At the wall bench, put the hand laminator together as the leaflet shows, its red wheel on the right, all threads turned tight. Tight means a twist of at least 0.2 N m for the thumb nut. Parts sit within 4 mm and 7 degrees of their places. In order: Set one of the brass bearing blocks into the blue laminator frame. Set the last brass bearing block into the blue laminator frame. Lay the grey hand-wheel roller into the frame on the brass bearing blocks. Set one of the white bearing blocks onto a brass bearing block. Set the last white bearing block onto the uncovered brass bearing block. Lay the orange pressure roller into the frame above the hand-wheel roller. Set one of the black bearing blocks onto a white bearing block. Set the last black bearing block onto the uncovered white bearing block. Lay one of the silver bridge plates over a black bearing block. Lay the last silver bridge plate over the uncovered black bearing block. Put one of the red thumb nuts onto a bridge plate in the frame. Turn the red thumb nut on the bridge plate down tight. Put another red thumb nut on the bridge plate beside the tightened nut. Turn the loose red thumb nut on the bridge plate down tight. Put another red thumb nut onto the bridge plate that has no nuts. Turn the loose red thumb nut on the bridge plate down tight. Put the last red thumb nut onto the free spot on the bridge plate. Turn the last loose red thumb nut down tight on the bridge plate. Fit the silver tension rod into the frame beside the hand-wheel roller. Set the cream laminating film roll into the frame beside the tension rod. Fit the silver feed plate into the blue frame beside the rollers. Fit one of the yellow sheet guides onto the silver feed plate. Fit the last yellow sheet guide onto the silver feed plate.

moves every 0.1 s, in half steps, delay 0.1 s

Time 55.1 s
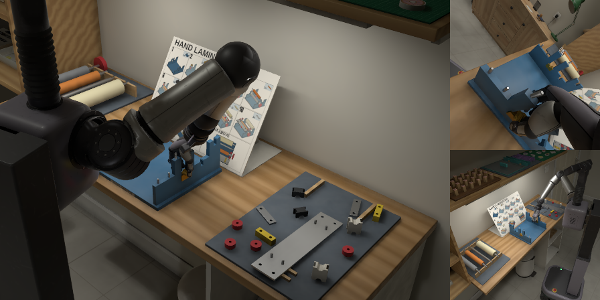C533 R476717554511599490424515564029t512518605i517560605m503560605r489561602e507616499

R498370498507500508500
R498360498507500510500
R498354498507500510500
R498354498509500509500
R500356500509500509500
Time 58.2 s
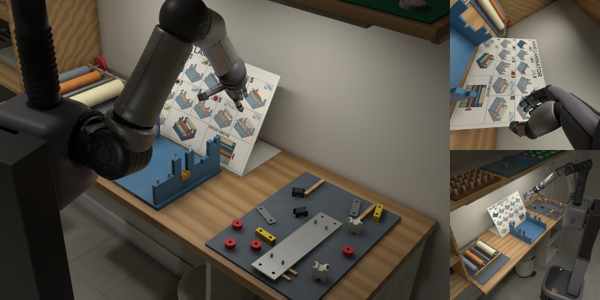C533 R512676574529594521486483598029t512518605i517560605m503560605r489561602e482591491

R483498457485496533500e427490546
R478500448477498534500e435492541
R478500446472500530500e443496537
R480498447472502526500
R484498455475504520500
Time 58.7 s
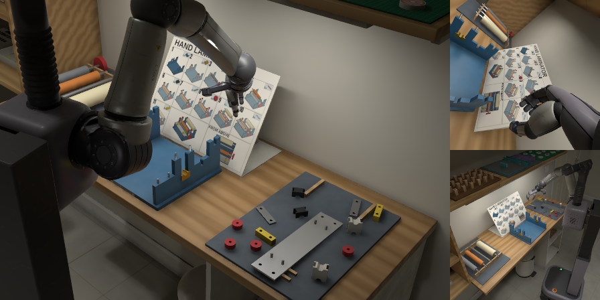C533 R508676566508599511486490599029t512518605i517560605m503560605r489561602e468588500

R487498465481504516500
R492498479487504509500
hold
R498498496
hold
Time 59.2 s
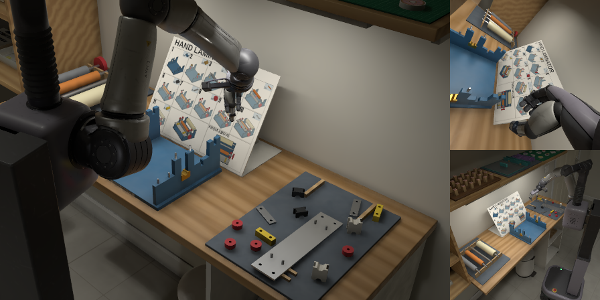C533 R506676560500600500489500599029t512518605i517560605m503560605r489561602e462588503

hold
hold
B501504501
B503510503
B506519505
B508527508
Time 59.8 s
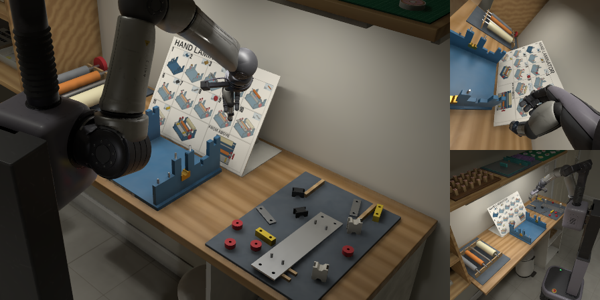C533 R504676561500600500489500599029t512518605i517560605m503560605r489561602e461588505

B510534510
B512541512
B514547513
B515553515
B517558517
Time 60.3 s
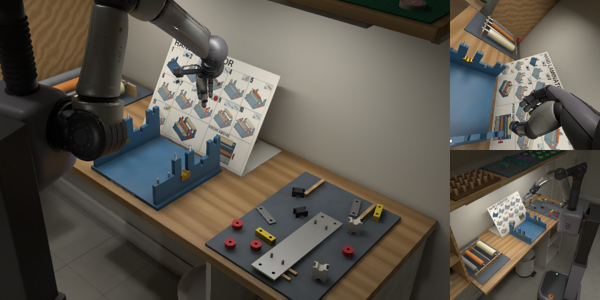C533 R488676577500600500485500599029t512518605i517560605m503560605r489561602e446588520

B518563518
B519567519
B519570520
B520572521
B521572521
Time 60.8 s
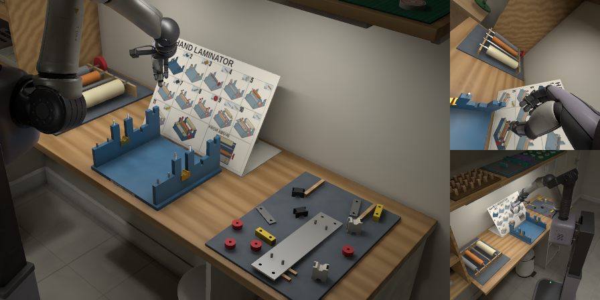C533 R453676609500600500478500598029t512518605i517560605m503560605r489561602e418588545

B521572521
B520572521
B520571520
B520568519
B519564518
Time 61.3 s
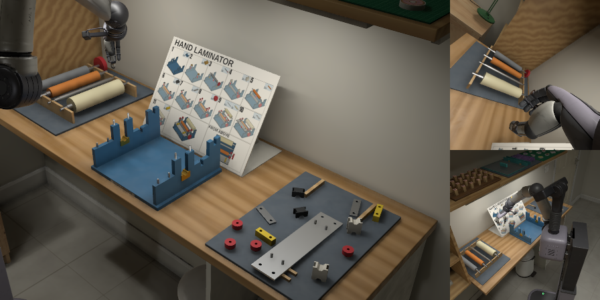C533 R414676638500600500471500596029t512518605i517560605m503560605r489561602e385588572

B517560518
B516555516
B514550515
B512544513
B510537511
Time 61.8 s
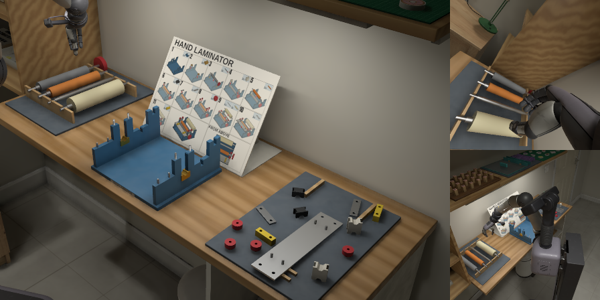C533 R383676659500600500465501594029t512518605i517560605m503560605r489561602e357588592

B509529508
B507522506
B505514504
hold
hold
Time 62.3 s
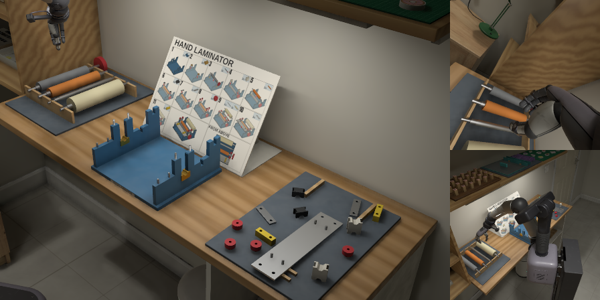C533 R369676667500600500463501593029t512518605i517560605m503560605r489561602e342588601

hold
hold
hold
hold
R495506516500494500500t501493500i500507500m500507500r500506500
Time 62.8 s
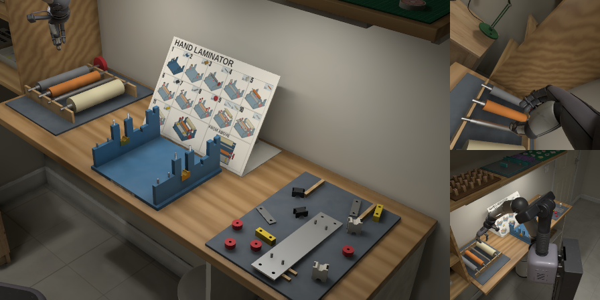C533 R370676667500600500463500593029t512518605i517560605m503560605r489561602e343588601

R495514537500488500500t501490500i500510500m500511500r500510500
R491526569500478500500i500509500
R489538597500470500500
R485546618500464500500
R484552628500462500500
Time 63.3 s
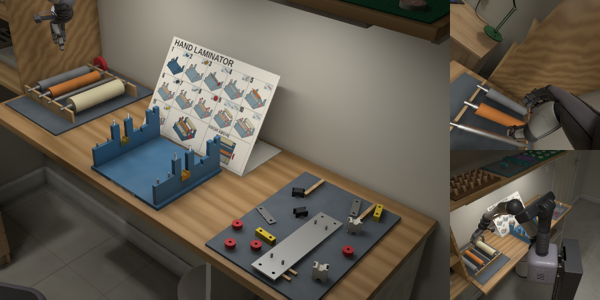C533 R369680677500600499452501588049t513509605i517570605m503571605r489571602e345593608

R484554630502460500500e540600599
R484556628502460500500e539614595
R485560612502466500500
R487568591502472500500
R491572565502480500500
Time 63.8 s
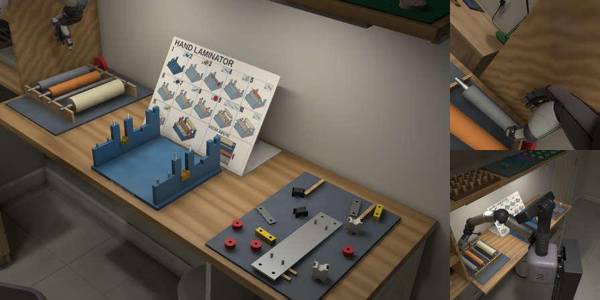C533 R367691702500600499432501573050t513509605i517570605m503571605r489571602e352612627

R493574541502486500500
R496568520
R497560508
R498540502
hold
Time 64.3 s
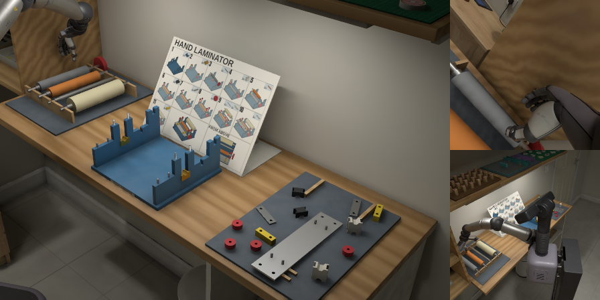C533 R366704709500600500426500567050t513509605i517570605m503571605r489571602e356628635

hold
hold
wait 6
R498496496
hold
hold
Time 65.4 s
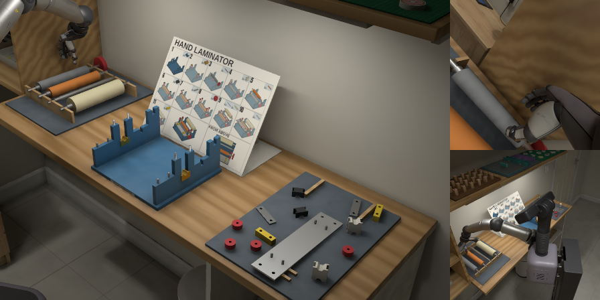C533 R366706709500600500426500567050t513509605i517570605m503571605r489571602e356630636

hold
R496520498
R494540498
R494562498
R496568498
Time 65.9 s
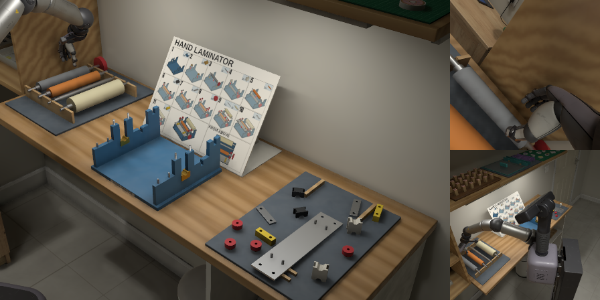C533 R366710709500600500426500567050t513509605i517570605m503571605r489571602e356631636

R498566498
R498556498
R498540498
hold
hold
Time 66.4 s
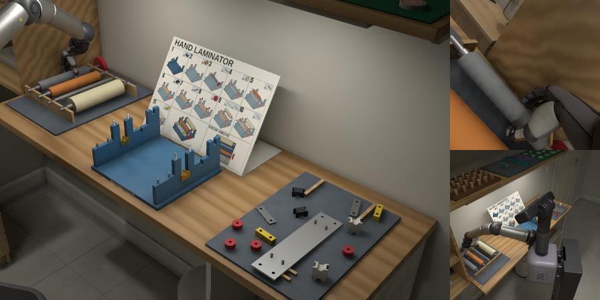C533 R366721709500600500426500567050t513509605i517570605m503571605r489571602e357639638

hold
hold
Rt500504500i500496500m500496500r500496500
Rt500512500i500488500m500488500r500488500
Rt500513500i500488500r500488500
Rt500502500i500498500m500497500r500494500
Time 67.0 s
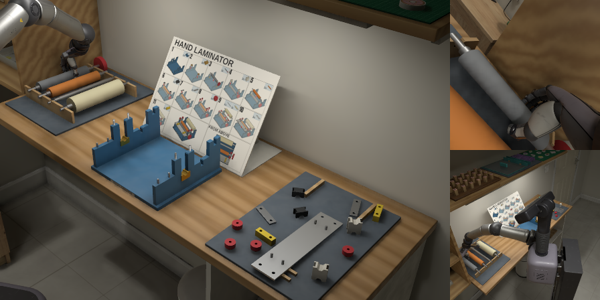C533 R365722709500600500426500567037t513515605i517563605m503564605r489564602e357640638

Rt500511497i500495499m501498499r501497499
Rt502527491i500486496m501494498r501496499
Rt504540482i500478492m501489496r501494499
Rt504537483
Rt504538482i499475492m500486496r500493498
hold
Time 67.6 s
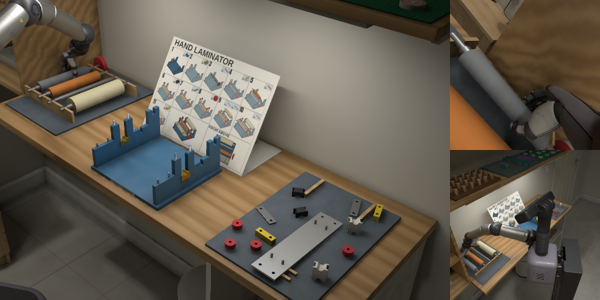C533 R366722709500600500426500567030t513519604i519561605m504562605r490562602e357640638

hold
Rt504536484i498478493m500488496r500494499
Rt503532487i498481494m500490497r500495499
Rt503529489i499483495m500491497r500496499
Rt502526491i500484496m500492498
R498494498t502524492i500485496
R498476498t502523493i500486497m500493498
R502452494r501497499e503462492
R512418479500506500500
R527396454500514500500t502525492
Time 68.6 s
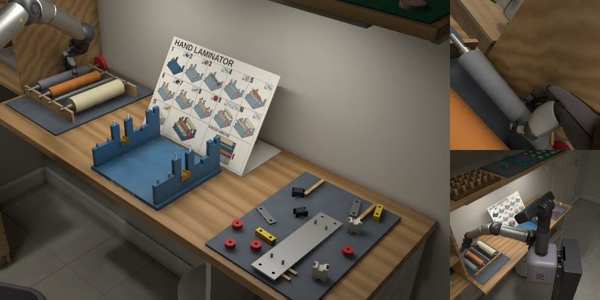C533 R366720709500600500426500567031t513518604i518561605m503561605r489561602e357638638

R548400422500526500500t502526492i499484496m501492498
R566424395500534500500t502530489i499482494m501491497r500497500
R579448378500540500500t502531488i499481494m501490497r500496500
R584464367500540500500e542408421
R584470365500542500500t502532488i500480494m500490497r500495499e546418416
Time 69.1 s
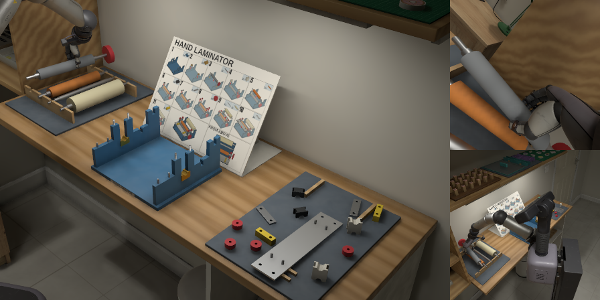C533 R375705695500600500438500578030t514519604i517561605m504561605r490561602e360617628

R584470365500542500500e545430412
R584470365500542500500e539438413
R584470365498542500500t502530489i499482495m500491497e534446415
R584472365498542500500t501528490i499483495m500492497r500496499
R584472365498542500500t501527491i500484496
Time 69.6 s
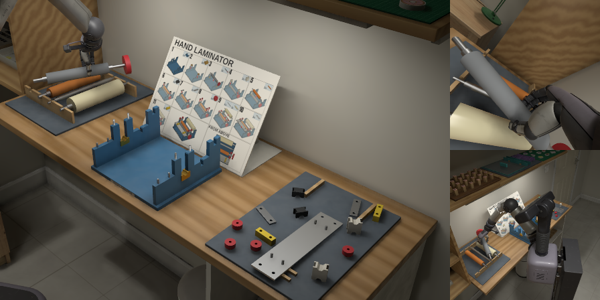C533 R392700669500600501462499593030t514518604i518561605m503561605r489560602e368602611

R584472365500542500500m501493498r500497499
R584472365500544500500t500526492
R584472365498544500500i499485496e501480456
R586472367498542500500e487488489
R586472367498542498500t500525492r501497500e483498513
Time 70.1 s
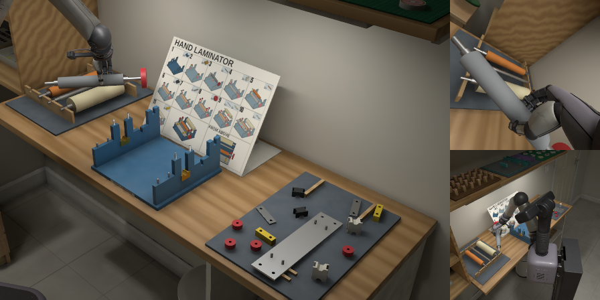C533 R409695643499600501490499600030t514518605i518561606m504561605r489561602e372595597

R586470369500542498500e495502510
R586470369500542498500i500485496e507510511
R586468369500542498500t501526492e520512500
R586470367498542498500t501527491i500484495r500496499
R586470367498544498500
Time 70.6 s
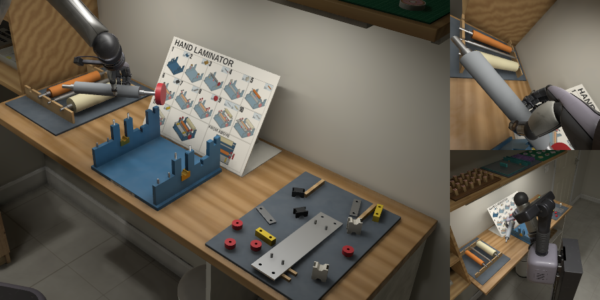C533 R426691617500600501518499598030t514518605i517561606m504561605r490561602e371596598

R586470367498544500500
R584472367500544500500e551528480
R584472367500542500500t501528490m500492497e555532480
R584474369500542498500t501529490i500483495e556536474
R580482373498540498500e557536461
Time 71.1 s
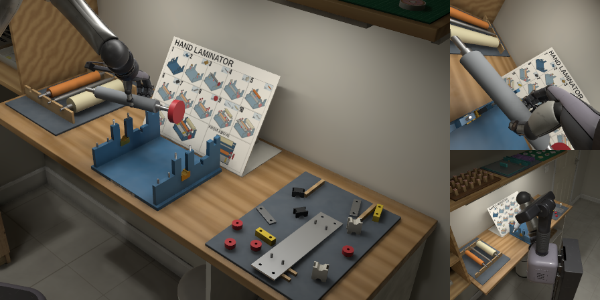C533 R443686591500600501546500589030t514518605i517561605m504561605r489561602e380599594

R575496382498538498500e557538453
R557522407498530500500
R539546437500522500500
R519560466
R509560485
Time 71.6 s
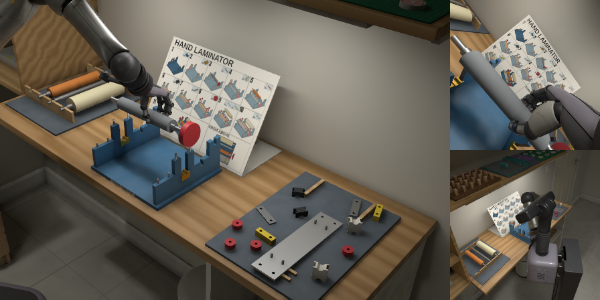C533 R457687570499600500565500576030t514518605i518560605m503561605r489561602e390607586

R502540496
R498520498
hold
hold
hold
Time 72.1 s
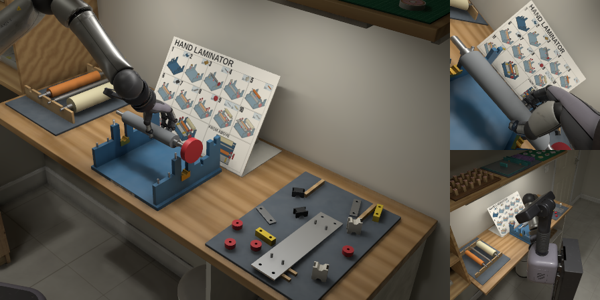C533 R458696568500600500567500574030t514518605i518560605m503561605r489561602e394611583

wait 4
R496496502
hold
R496494504
R496494502
hold
hold
hold
R500506504502498502500
R501518508504496504500
R501538508
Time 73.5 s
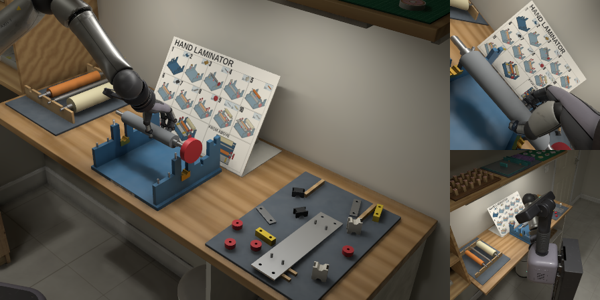C533 R458696568500600500567500574030t514518605i518560605m503561605r489561602e394611583

R500552506502496502500
R500560504e526532476
R498564502
R496558502
R496548500
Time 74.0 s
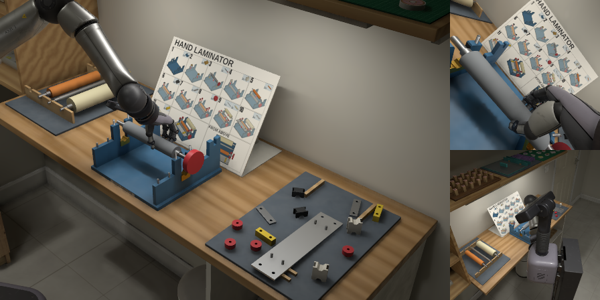C533 R459707570498600502565500576030t514518605i518560605m503561605r489561602e398616580

R496530502
hold
hold
hold
hold
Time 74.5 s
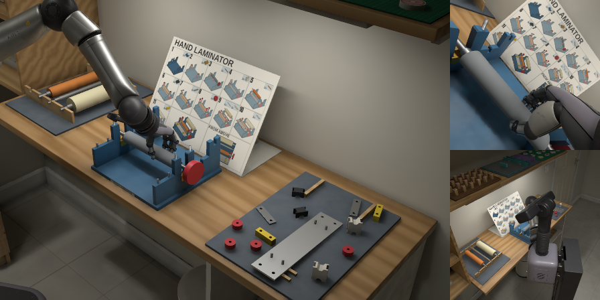C533 R459714570498600502565500576030t514518605i518560605m503561605r489561602e400619578

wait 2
R498500498502500502500
R500506496
R500512496
R498516498
R498512500
